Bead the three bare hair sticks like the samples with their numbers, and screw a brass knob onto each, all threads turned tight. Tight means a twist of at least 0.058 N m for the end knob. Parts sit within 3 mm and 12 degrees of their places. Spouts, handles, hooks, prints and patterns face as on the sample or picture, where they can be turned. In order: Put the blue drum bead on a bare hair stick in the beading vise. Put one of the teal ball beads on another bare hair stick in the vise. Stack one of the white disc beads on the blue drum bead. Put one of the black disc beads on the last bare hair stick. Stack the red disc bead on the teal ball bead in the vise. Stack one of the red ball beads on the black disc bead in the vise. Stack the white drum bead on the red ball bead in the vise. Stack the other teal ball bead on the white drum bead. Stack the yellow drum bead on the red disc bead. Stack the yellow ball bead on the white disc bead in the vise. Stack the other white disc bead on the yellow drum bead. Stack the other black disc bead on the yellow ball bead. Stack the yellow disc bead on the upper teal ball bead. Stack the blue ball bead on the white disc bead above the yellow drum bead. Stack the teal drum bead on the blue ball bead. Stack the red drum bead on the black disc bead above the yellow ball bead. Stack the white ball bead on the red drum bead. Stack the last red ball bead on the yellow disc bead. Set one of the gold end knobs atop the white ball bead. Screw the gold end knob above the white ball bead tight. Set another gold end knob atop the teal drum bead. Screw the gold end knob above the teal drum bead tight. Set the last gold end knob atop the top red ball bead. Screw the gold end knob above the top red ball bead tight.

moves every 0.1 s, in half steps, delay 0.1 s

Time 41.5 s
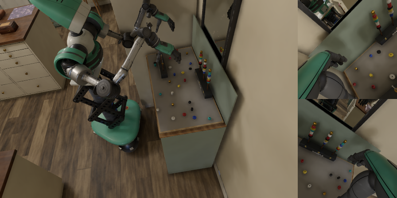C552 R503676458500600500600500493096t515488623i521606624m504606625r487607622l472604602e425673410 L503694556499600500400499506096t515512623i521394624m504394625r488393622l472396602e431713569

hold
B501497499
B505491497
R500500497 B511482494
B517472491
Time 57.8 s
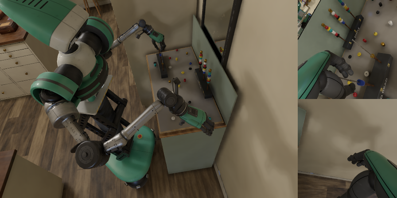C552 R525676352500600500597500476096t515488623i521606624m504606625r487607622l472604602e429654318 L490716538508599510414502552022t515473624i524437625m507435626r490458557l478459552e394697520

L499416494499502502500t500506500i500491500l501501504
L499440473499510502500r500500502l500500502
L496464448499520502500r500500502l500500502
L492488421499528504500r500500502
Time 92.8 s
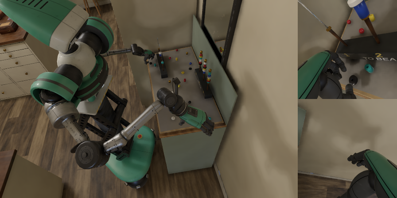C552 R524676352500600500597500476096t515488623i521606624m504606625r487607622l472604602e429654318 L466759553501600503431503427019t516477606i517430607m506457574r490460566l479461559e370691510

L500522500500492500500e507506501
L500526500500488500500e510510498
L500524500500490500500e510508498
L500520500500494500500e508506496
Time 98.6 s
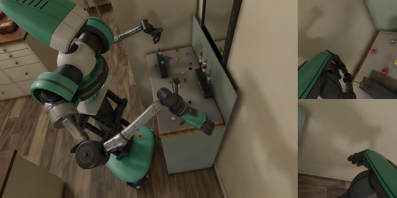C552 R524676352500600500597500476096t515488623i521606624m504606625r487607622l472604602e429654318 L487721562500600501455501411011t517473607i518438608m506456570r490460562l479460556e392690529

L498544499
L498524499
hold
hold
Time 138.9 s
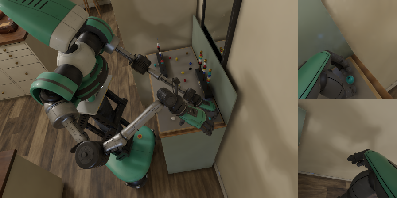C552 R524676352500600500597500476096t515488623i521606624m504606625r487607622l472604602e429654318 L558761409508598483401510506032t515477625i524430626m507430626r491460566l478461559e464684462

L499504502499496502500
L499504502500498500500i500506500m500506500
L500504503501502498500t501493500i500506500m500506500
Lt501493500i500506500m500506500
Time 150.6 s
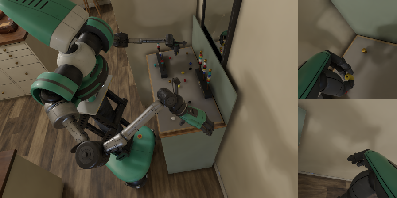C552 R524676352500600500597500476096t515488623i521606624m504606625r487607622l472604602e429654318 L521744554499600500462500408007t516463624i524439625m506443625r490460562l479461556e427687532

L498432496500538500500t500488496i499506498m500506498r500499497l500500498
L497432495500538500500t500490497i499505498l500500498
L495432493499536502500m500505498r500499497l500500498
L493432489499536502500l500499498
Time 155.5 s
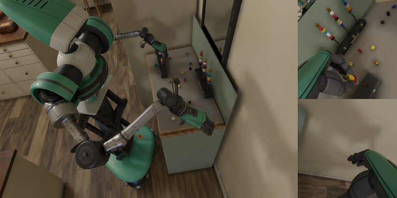C552 R524676352500600500597500476096t515488623i521606624m504606625r487607622l472604602e429654318 L492725517501600500405501532007t515463625i524440625m506443625r490457556l478458550e387681535

Lt500501500i499499500m499500500
L498500499500500500500t500501500i499498500m500499500
L500496500500502500500t500501500i500498500m500498500
L500478500t500502500i500497500m500497500
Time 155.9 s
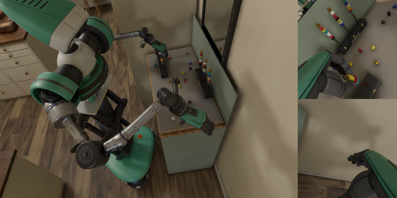C552 R524676352500600500597500476096t515488623i521606624m504606625r487607622l472604602e429654318 L492724517501600500405501532010t516465625i523439625m506442626r490457556l478458550e387681535

L500454500t500507499i500495500m500493499r500501501l500501501
L500432500t500512500i500489501m500488500r500500503l501503503
L500416500t500514500i500487500m500486500r500501505l500501504
L503416497i501492500r500503505l501501503
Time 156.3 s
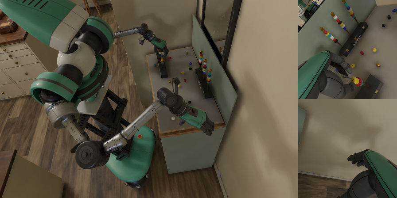C552 R524676352500600500597500476096t515488623i521606624m504606625r487607622l472604602e429654318 L492716517501600500405501532023t515471624i523432625m506435625r490457557l478460552e388680536

L506428492i501498500m501495500r500502505l501500505
L517452475499498502500r500501504e535484523
L530476457i500501500r500499503l500500504
L538504446500498500500r500500502
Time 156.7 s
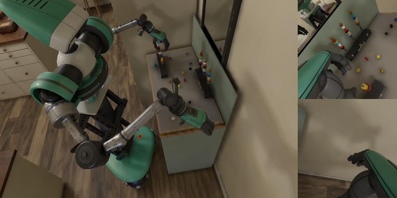C552 R524676352500600500597500476096t515488623i521606624m504606625r487607622l472604602e429654318 L494701515501600499405501532041t515481625i524425626m506425625r490460563l479461557e393677540

L542528444500496500500
L541554443500496500500r500501501
L538572446500496500500
L535582451500496500500
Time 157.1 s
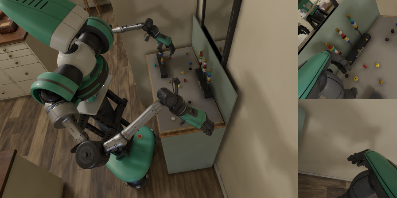C552 R525676352500600500597500476096t515488623i521606624m504606625r487607622l472604602e429654318 L503706503500600500404500530041t515481625i524426625m507425625r490460566l478461559e404674544

L532586454500496500500
L531588455498496499500
L531590455498496499500
L530592457500496500500
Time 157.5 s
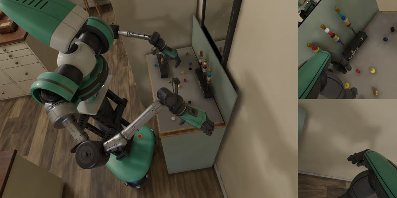C552 R524676352500600500597500476096t515488623i521606624m504606625r487607622l472604602e429654318 L510724493499600500404499527041t515481625i524425625m507425625r490460566l478461559e414675543

L528592459501496498500
L526590462500496497500
L522586464
L515570471498498499500
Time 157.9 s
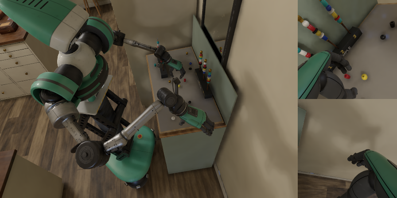C552 R525676352500600500597500476096t515488623i521606624m504606625r487607622l472604602e429654318 L516743485499600500403499524041t515481625i524425625m507425625r490460566l478461559e421686535

L508550483500498500500
L503528493
hold
hold
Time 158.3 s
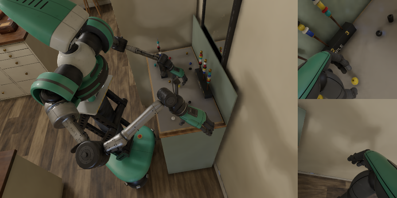C552 R525676352500600500597500476096t515488623i521606624m504606625r487607622l472604602e429654318 L518755481498600500403498523041t515481625i524425625m507425625r490460566l478461559e423692528

hold
L500512500t500494500i500505500m500505500
L500524500
L500528500i500505500m500505500
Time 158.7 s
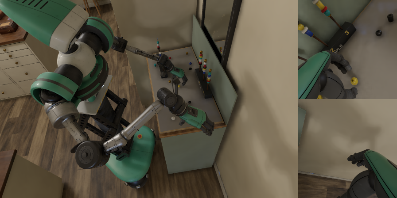C552 R524676352500600500597500476096t515488623i521606624m504606625r487607622l472604602e429654318 L518756481499600500403499523039t515480625i524426625m507426625r490460566l478461559e423692528

L500524500t500495500i500505500m500505500
L500516500t499495500i500505500m500505500
L500508500i500505500m500505500
L500502500498502499500t500495500i500505500m500505500
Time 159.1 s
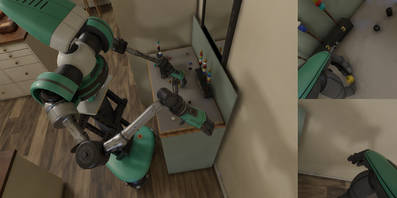C552 R524676352500600500597500476096t515488623i521606624m504606625r487607622l472604602e429654318 L518761481499600500403499523025t515473625i524433625m507433625r490460566l478461559e423694526

Lt500495500i500505500m500505500
L499500502500500500500t500495500i500505500m500505500
L500500500500498500500t500494500i500506500m500505500
Lt500499500i500506500m500501500
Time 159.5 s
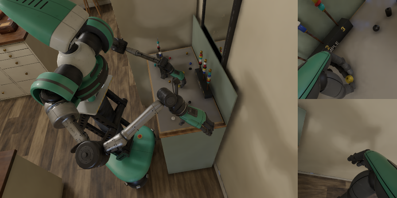C552 R524676352500600500597500476096t515488623i521606624m504606625r487607622l472604602e429654318 L518761481499600500403499523015t515469625i524439626m507438626r490460566l478461559e423694527

L500498500500500500500t500495498i499502499m500502499
L500484500t501489496i499503498m499505497r500499498l501500499
L500462500t502484495i499504498m499507497r500500497l501500497
L500432500t501488497i499504499m499505498
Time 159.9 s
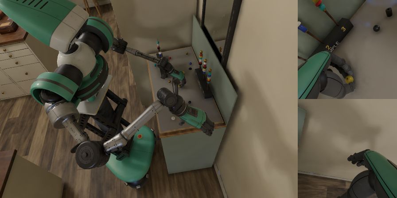C552 R525676352500600500597500476096t515488623i521606624m504606625r487607622l472604602e429654318 L518760481499600500403499523013t515468625i524441625m507439626r490460566l479461559e423693527

L497410503i499504499m500506498r500500497
L498396506t500489497i499505498r500500497l500500498
L497394507t500488496i499506498m500507497l500500498
L494394513t500486496m500508497r500500497l500499498
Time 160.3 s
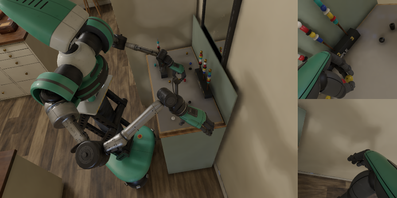C552 R524676352500600500597500476096t515488623i521606624m504606625r487607622l472604602e429654318 L518742482500600500403500523011t516467624i524441625m506439626r490460562l479460556e423688532

L491394518l501499498
L486396527i498506498r500499497l500499498
L483402537t500486495l500499498
L477414548
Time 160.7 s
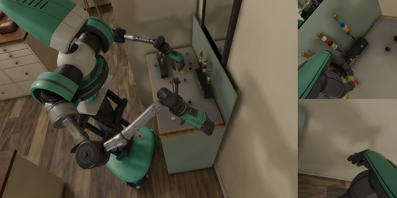C552 R525676352500600500597500476096t515488623i521606624m504606625r487607622l472604602e429654318 L517720485500600500403500523011t516466625i524442625m506439626r490460559l479459553e424679540

L472424560r500499498l500499498e462486515
L467440573
L461456584
L456474593r499498499
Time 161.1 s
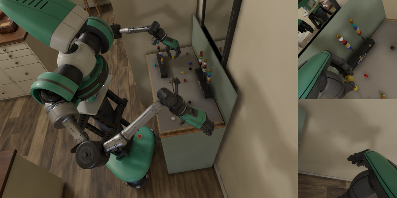C552 R524676352500600500597500476096t515488623i521606624m504606625r487607622l472604602e429654318 L511703497500600499403500523011t516466624i523441625m506439626r490459556l478458551e415676543

L455488597
L453498600502498501500
L453502600
L454506599
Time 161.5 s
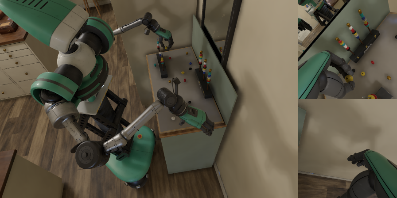C552 R524676352500600500597500476096t515488623i521606624m504606625r487607622l472604602e429654318 L501699517500600499403500523011t516466624i523441625m506439626r490457556l478458551e401680540

L458508594
L467510573t499487496m500508496
L475512550
L487508526
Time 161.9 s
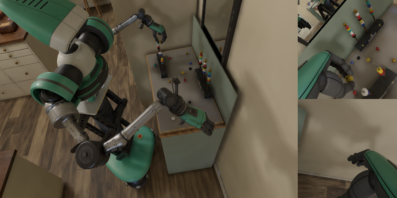C552 R524676352500600500597500476096t515488623i521606624m504606625r487607622l472604602e429654318 L492701536500600499402500522011t515466624i523441625m506439626r490457556l478458551e392682536

hold
hold
hold
L498510499503500505500
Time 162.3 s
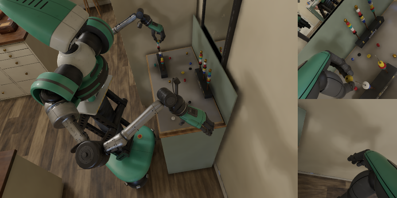C552 R524676352500600500597500476096t515488623i521606624m504606625r487607622l472604602e429654318 L490702539499600499402500522011t515467624i523442625m507440625r490457556l478458551e390683535

L498518499505500507500
L500520497505500504500
L500518500
L498516499
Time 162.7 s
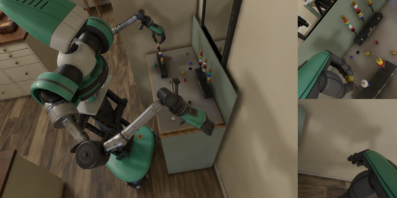C552 R524676352500600500597500476096t515488623i521606624m504606625r487607622l472604602e429654318 L490705539496600502403496522011t515467624i523442625m507440625r490457556l478458551e391682535

L498514499
L500508500
hold
hold
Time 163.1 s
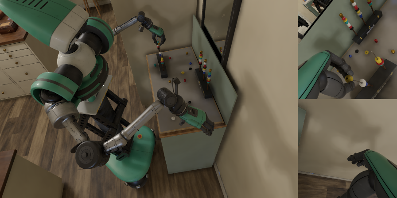C552 R524676352500600500597500476096t515488623i521606624m504606625r487607622l472604602e429654318 L490708539496600502403496522011t515467624i523442625m507440625r490457556l478458551e390683535

hold
L500520500
L500540500
L500556500
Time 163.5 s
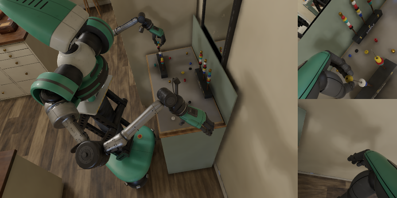C552 R524676352500600500597500476096t515488623i521606624m504606625r487607622l472604602e429654318 L490711539496600502403496522011t515467624i523442625m507440625r490457556l478458551e389683534

L500560500
L500552500
L498540499e494502495
L498522499
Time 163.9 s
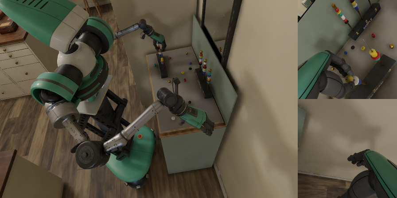C552 R524676352500600500597500476096t515488623i521606624m504606625r487607622l472604602e429654318 L490722539496600502403496522011t515467624i523442625m507440625r490457556l478458551e388685531

L500506500500500500500
hold
hold
Lt500490497i500505498m499506498
L500500500500498500500t500497499i500502499m500502499
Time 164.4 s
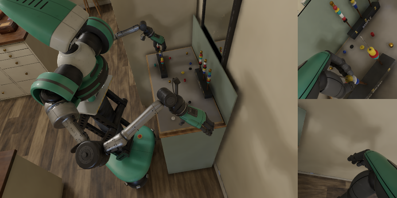C552 R524676352500600500597500476096t515488623i521606624m504606625r487607622l472604602e429654318 L490724539496600502403496522011t515467624i523442625m507440625r490457556l478458551e387685531

L500500500500500500500t500501500i500499500m500499500
L500496500500502500500t500501500i499498500
L500480500t500501500i499497500m500498500
L499462502t500502500i500497500m500498500
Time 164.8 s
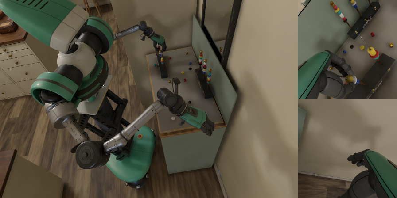C552 R524676352500600500597500476096t515488623i521606624m504606625r487607622l472604602e429654318 L490724539496600502403496522014t515469625i524441625m506438625r490457556l478458551e387685532

L500442500t500506500i500493500m500494500r500501501l500501501
L498428499t500509500i500489500m500491500r500501502
L500420500t500507500i500492500m500493500r500502506l501502505
L500422500r500501504l501501504
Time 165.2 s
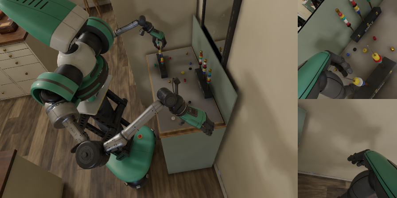C552 R524676352500600500597500476096t515488623i521606624m504606625r487607622l472604602e429654318 L490712539496600503403496523026t515474625i523433625m507432625r490458557l478459551e389683534

L500434500l501501506
L500450500r500502503
L500472500r500502504l500501504
Ll500500502
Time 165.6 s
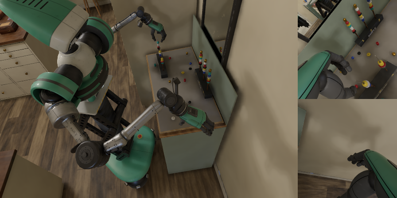C552 R524676352500600500597500476096t515488623i521606624m504606625r487607622l472604602e429654318 L490698539496600502403496522034t515478624i523429625m507429625r490460561l479460557e392681537

Lr500500502
Lr500499501
Lr500499501
Lt500504501i500494502m499504498
Lt500514502i498483503m499517487
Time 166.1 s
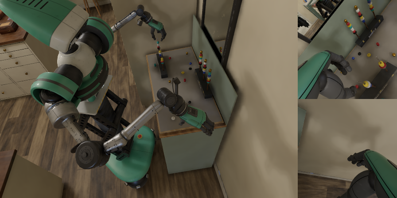C552 R524676352500600500597500476096t515488623i521606624m504606625r487607622l472604602e429654318 L490697539496600502403496522034t515478625i523429625m507429625r490460565l478461559e393680538

Lt500525500i496474500m499526469
Lt501529498i495473497m500523460
Lt501522497i494482496m501510468
Lm501502480
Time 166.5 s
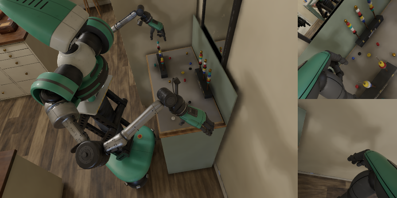C552 R524676352500600500597500476096t515488623i521606624m504606625r487607622l472604602e429654318 L490697539496600502403496522063t515505625i519399626m505456589r490460566l478461559e393680538

hold
Lm500500495
L501500496t499498501i499503501
L503500474500506500500t499492501i499508501
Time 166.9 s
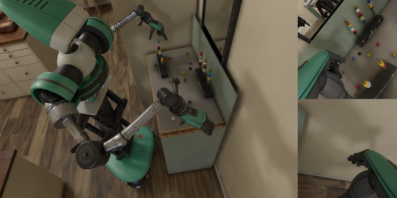C552 R524676352500600500597500476096t515488623i521606624m504606625r487607622l472604602e429654318 L490697539496600502403496522072t515512623i516395624m506456575r490460566l478461559e393680538

L505502450500512500500t500487501i500512501
L507504421498520499500t500487501i500512499
L509508399498524499500t500490501i500512492e513494506
L511514391498526499500i500513484
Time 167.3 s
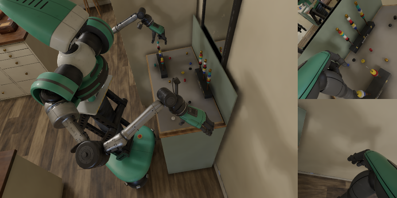C552 R524676352500600500597500476096t515488623i521606624m504606625r487607622l472604602e429654318 L491698526497600502406496533051t515499627i515409625m506456574r490460566l478461559e394681538

L511518391497528500500t500499497i501511484
L510522392496528499500t500496493i501510490
L510528392496528499500t501491486i501503497
L511534394497528497500t501489484i501504500
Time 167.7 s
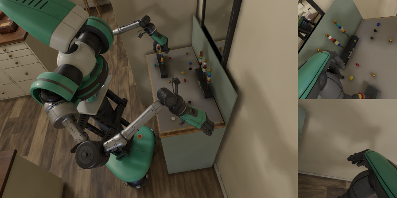C552 R524676352500600500597500476096t515488623i521606624m504606625r487607622l472604602e429654318 L494703503497600502414497551038t515493621i516425608m506456574r490460566l478461559e399679540

L512538396498528499500t501490488i501503500
L510542398497528497500t500492495i500501500
L509546399496526499500t499499500i500504499m500500499
L509550402496526499500t500499499i500501500m501500500
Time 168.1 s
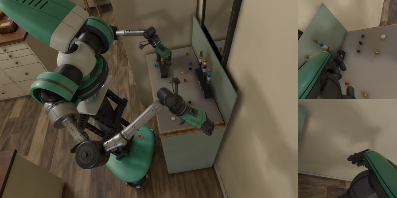C552 R524676352500600500597500476096t515488623i521606624m504606625r487607622l472604602e429654318 L496711481498600501427498568024t516481607i517427608m506456574r490460566l478461559e410677543

L511554404497528497500i500501500m501500500
L511560406497528497500t501495498i501504499m500500499r500500499l501500499
L510562408497528497500t501498499i499500500m499500500r500500501l501500500
L508562407497526497500t500497499i500503499m499500499r500499500l500500499
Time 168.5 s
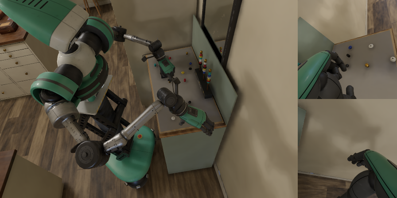C552 R525676352500600500597500476096t515488623i521606624m504606625r487607622l472604602e429654318 L499723460498600500442499581020t516479606i517431607m507456574r490460565l479460559e425679540

L510560405497526497500t500499500i499497500m500500501r500500501l500500501
L510560405497528497500i500498500
L510562405497528497500
L510564408497528497500
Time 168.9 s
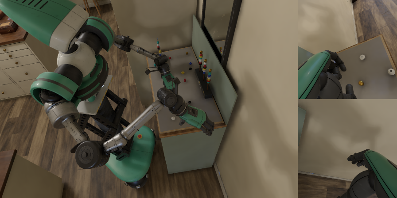C552 R524676352500600500597500476096t515488623i521606624m504606625r487607622l472604602e429654318 L500737440499600499459500591020t516477606i517429607m506456574r490460566l479461560e434690526

L510566411497528497500
L509568412498528499500
L508568419498526499500
L505558440497520497500
